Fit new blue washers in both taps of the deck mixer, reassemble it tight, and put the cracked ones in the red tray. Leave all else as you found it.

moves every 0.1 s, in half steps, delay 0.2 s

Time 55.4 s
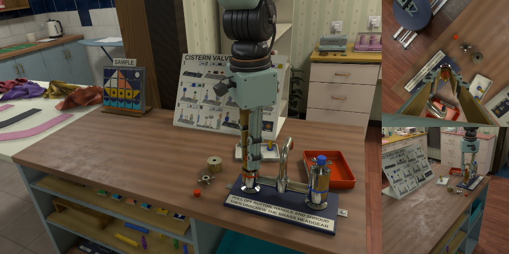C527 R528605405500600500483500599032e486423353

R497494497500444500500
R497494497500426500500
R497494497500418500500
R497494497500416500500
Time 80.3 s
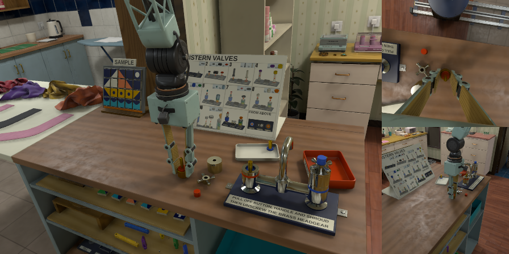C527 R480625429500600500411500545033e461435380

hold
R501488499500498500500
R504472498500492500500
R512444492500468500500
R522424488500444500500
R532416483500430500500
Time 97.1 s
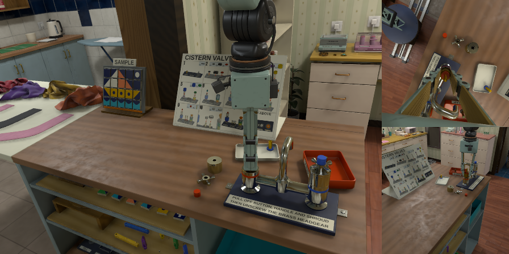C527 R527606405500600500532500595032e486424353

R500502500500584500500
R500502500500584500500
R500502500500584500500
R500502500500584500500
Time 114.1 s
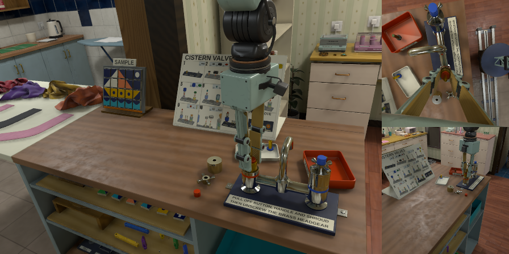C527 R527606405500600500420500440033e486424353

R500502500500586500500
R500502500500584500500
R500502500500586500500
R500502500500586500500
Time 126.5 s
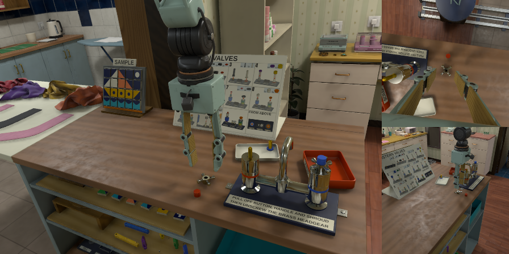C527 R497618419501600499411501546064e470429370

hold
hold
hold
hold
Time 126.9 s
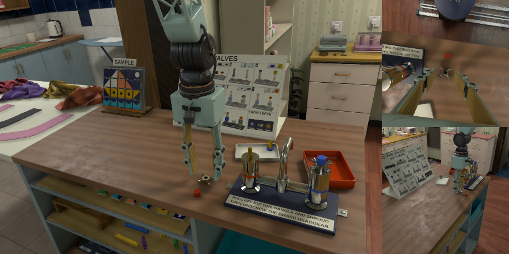C527 R497622419500600500411500546064e472432372

R500514500
R500526500
R500532500
R501524499
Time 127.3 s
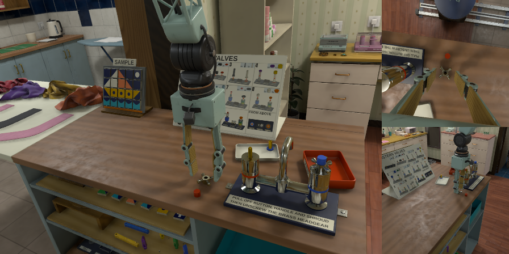C527 R497624419500600500411500546064e473434373

hold
R500504500
hold
R500500500500500500471
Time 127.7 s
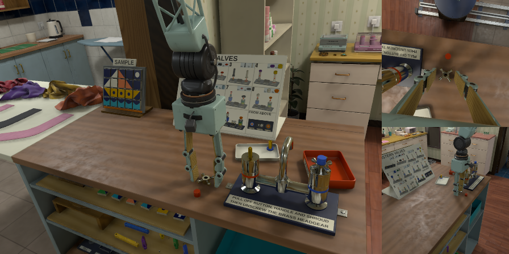C527 R497627419500600500411500546064e474436375

hold
hold
hold
hold
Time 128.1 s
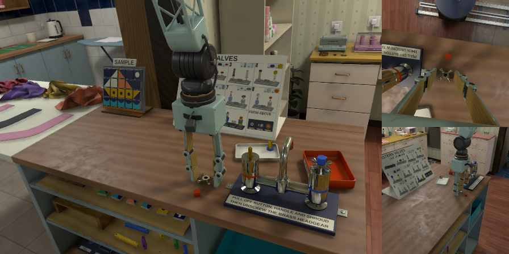C527 R497627419500600500411500546048e474436375

hold
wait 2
R500488500
R500472500
R500446500
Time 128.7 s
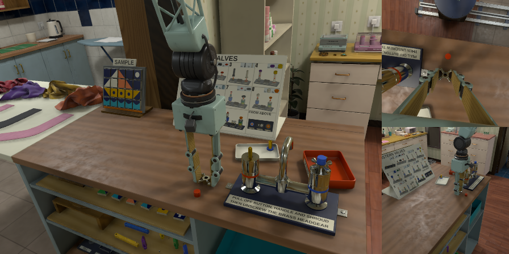C527 R497627419500600500411500546044e473435374

R501424501
R510408495
R521402489
R540406480
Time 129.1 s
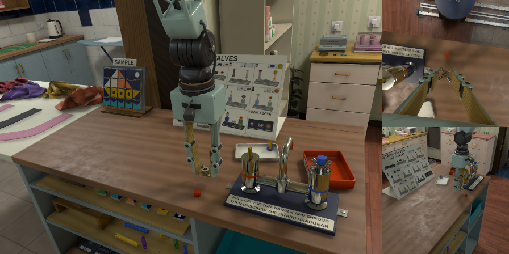C527 R497615419501600501411500546044e469425366

R557412474
R574422468
R582434462
R586458460
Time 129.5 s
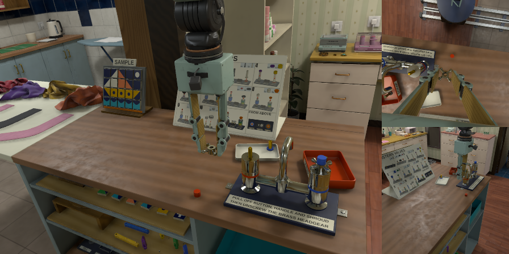C527 R506595414500600501411499546044e471415353

R584480460
R565500471
R543506480
R521508492
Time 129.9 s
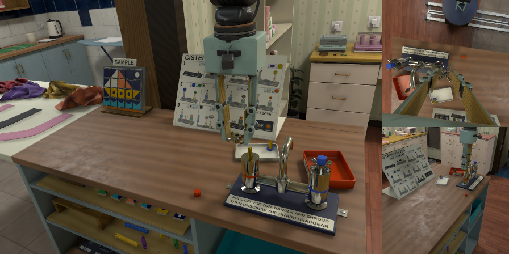C527 R523588406499600501411498546044e479413345

hold
hold
hold
R500510500
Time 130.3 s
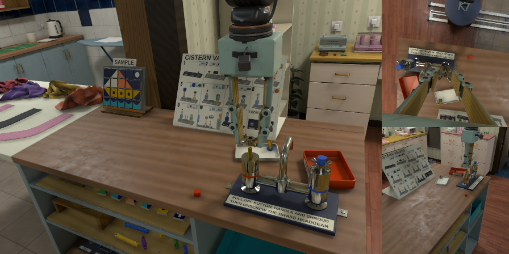C527 R527589405500600500411500546044e480414345

R500522500
R500532500
R500532500
R500532500
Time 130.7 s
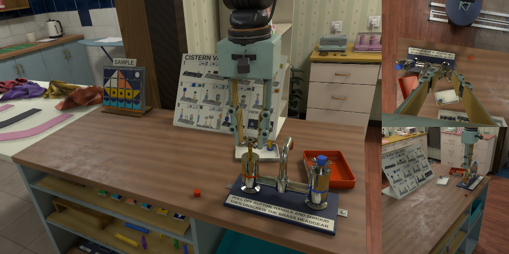C527 R527592405500600500411500546044e481416347

R500536500
R500538500
R500534500
R500522500
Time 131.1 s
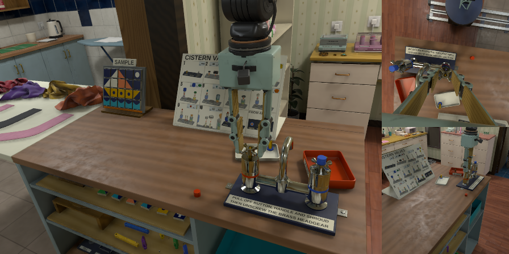C527 R527597405500600500411500546044e483419350

hold
R500514500
R500508500
R500506500
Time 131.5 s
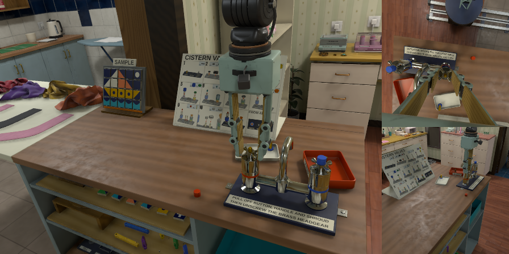C527 R527598405500600500411500546044e483419350

hold
hold
R500506500500500500519
hold
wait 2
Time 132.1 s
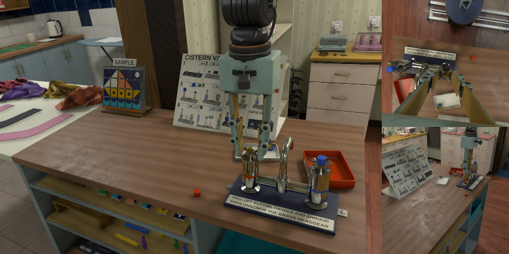C527 R527598405500600500411500546048e483419350

R500498500
hold
R500492500
R500480500
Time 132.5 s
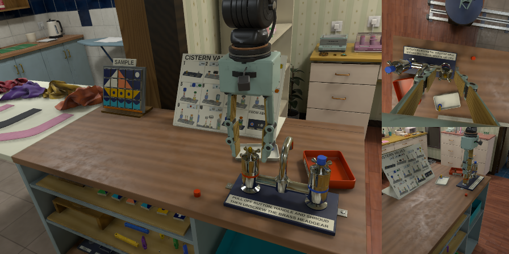C527 R527599405500600500411500546063e484419350

R500460500500500500473
R500440500
R490436499
R477452501
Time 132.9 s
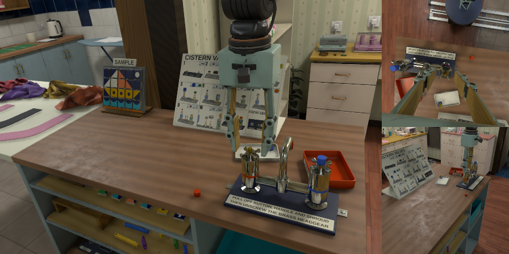C527 R527591405500600500411500546063e481415346

R453478500
R427498503
R407516500
R402538502
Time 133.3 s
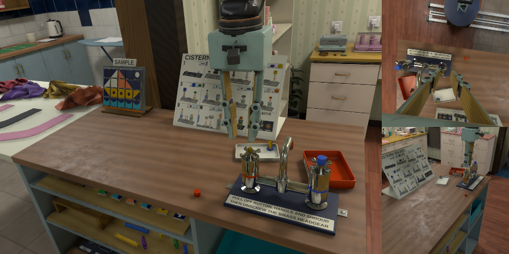C527 R518585405500600500411500546036e473410344

R409556500
R415570500
R428580501
R442590501
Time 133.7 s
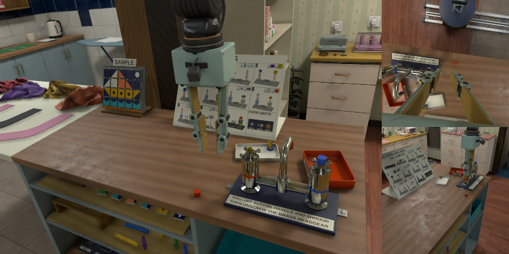C527 R499595405501600500411501546036e466411351

R463594498
R482592499
R496576499
R500554500
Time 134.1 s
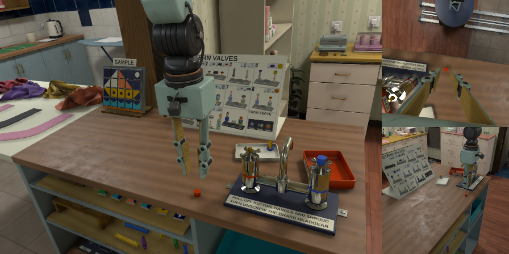C527 R490614405501600499411501546036e467422364

R501528499
R500512500
hold
hold
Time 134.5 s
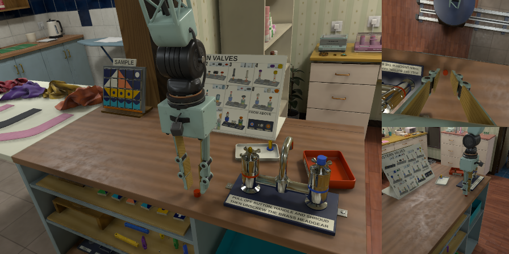C527 R490622405500600500411500546036e470428368

hold
R500512500
R500524500
R501530501
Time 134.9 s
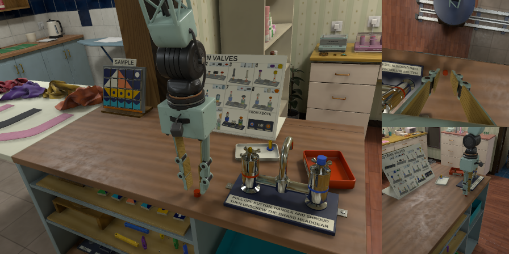C527 R490623405500600500411500546036e471428368

R501522501
R500512500
hold
hold
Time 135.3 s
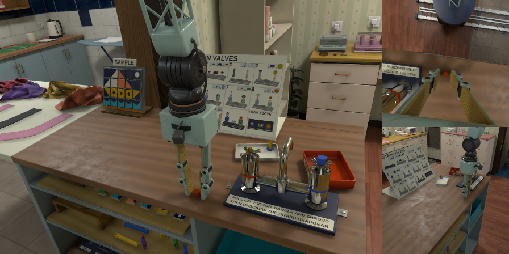C527 R490628405500600500411500546036e472432371

R500498500500500500473
R500500500
hold
hold
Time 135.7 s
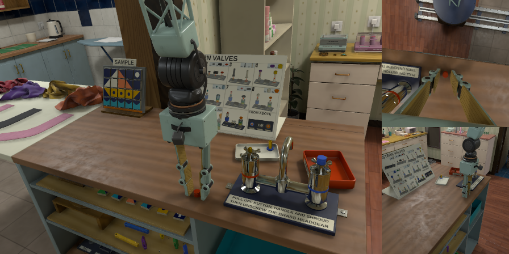C527 R490628405500600500411500546025e472432371

hold
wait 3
R500488500
R500472500
R501446499
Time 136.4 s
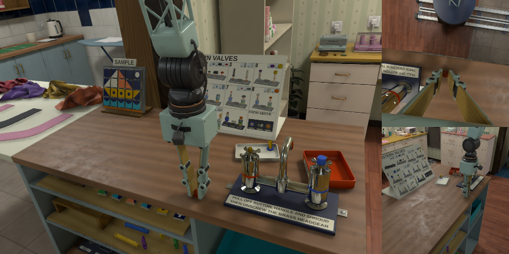C527 R490628405500600500411500546018e472431371

R508426500
R525412499
R545408501
R565414501
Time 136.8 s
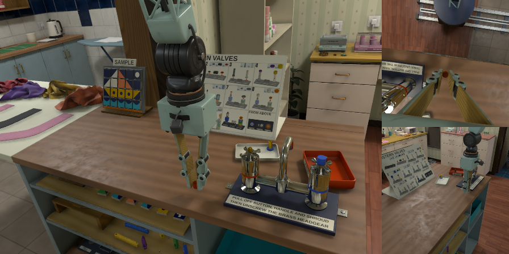C527 R491615405500600501411500546018e468421362

R578422502
R586430498
R589434498
R593452500
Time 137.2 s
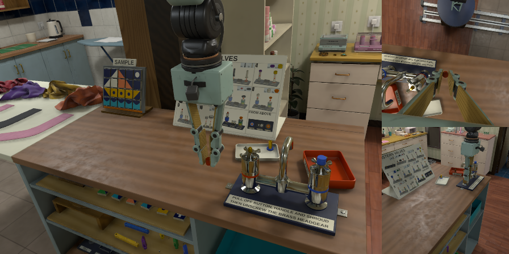C527 R505598405499600500411499546018e472413350

R591470500
R571490500
R547500500
R521504501
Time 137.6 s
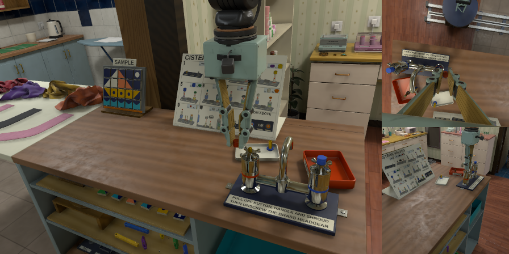C527 R523589405498600500411499546018e479414345

R507504501
hold
hold
R500512500
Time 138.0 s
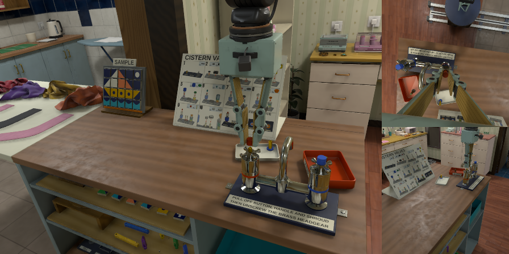C527 R527589405500600500411500546018e480414345

R500522500
R500530500
R500528500
R500526500
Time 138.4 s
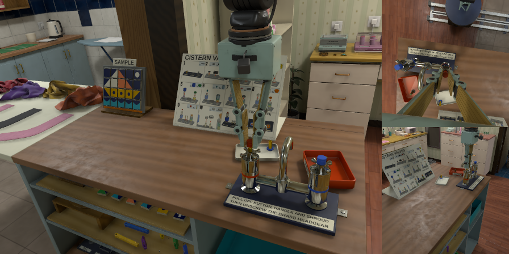C527 R527592405500600500411500546018e481416347

R500526500
R500528500
R500526500
R500518500
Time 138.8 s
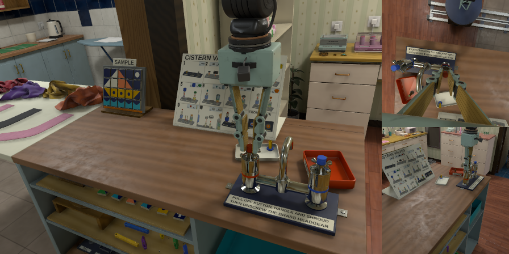C527 R527594405500600500411500546018e482417348

R500508500
R500506500
hold
hold
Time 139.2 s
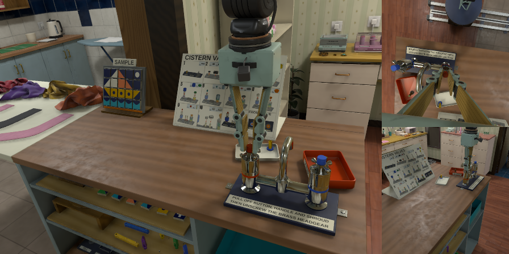C527 R527594405500600500411500546018e482417348

R500502500
R500498500
hold
hold
hold
R500498500500500500518
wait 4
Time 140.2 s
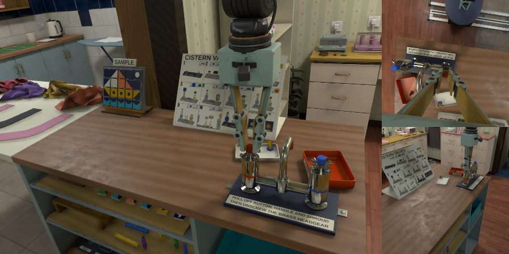C527 R527594405500600500411500546030e482417348

hold
R500494500
R500482500
R501462499
R503442497
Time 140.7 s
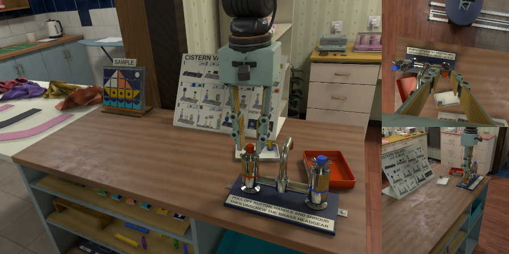C527 R527593405500600500411500546037e481416347

R512438492
R529450483
R553472473
R575490461
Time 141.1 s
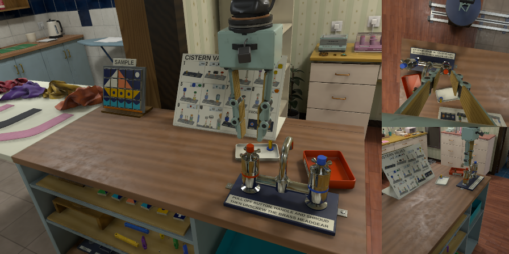C527 R529581404500600500411500546037e478410341

R588500456
R593502453
R592502454
R588504456
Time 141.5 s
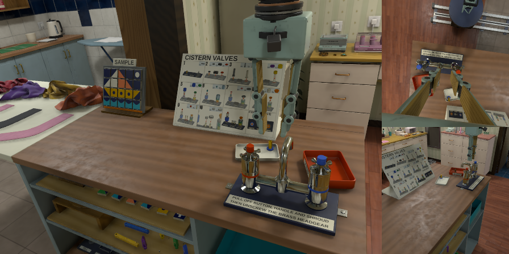C527 R545579396499600500411499546037e488412335

R575518461
R557538471
R535556483
R514560494
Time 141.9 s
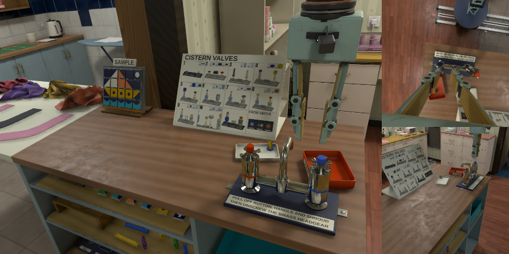C527 R562581387498600501411498546037e498417332

R501550499
R499534501
R497518500
hold
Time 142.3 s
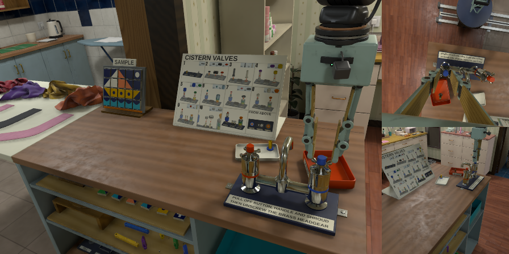C527 R565592386499600500411499546037e503422335

R500500500
R500500500
R500500500500500500473
hold
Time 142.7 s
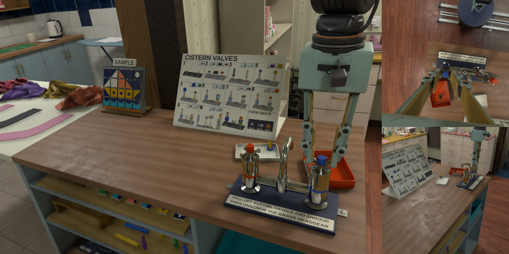C527 R565594386500600500411500546037e503423335

hold
hold
hold
hold
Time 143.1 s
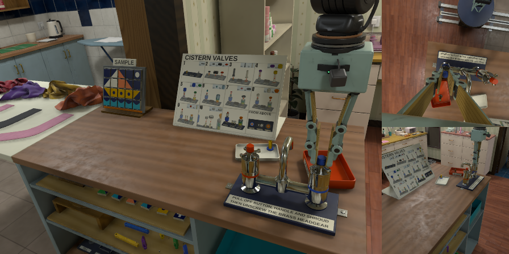C527 R565594386500600500411500546019e503422335

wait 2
R500492500
R500480500
R500466500
R499460501
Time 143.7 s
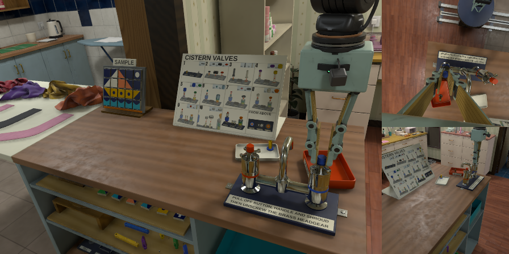C527 R565592386500600500411500546018e502421335

R489462503
R472466507
R444482513
R420494521
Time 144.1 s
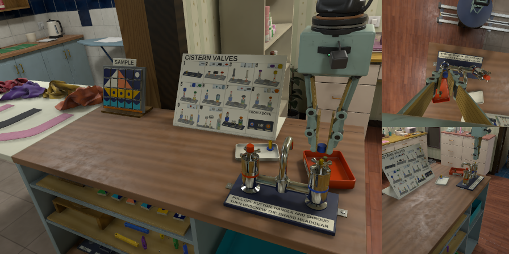C527 R562584386500600500411500546018e497417332

R399500526
R392500528
R389500528
R389502528
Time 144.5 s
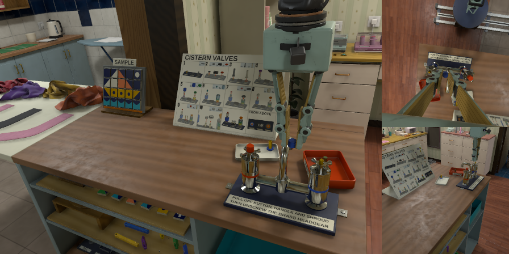C527 R543584391502600500411501546018e486411335

R392512528
R395528528
R402548526
R409566524
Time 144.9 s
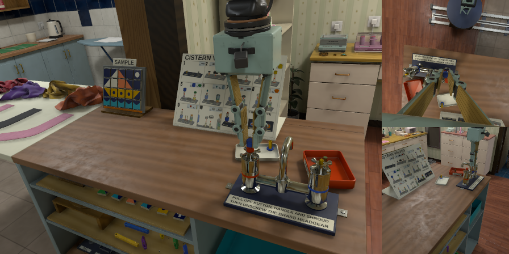C527 R520586397502600500411502546018e474408340

R416574523
R417578521
R421582520
R430588519
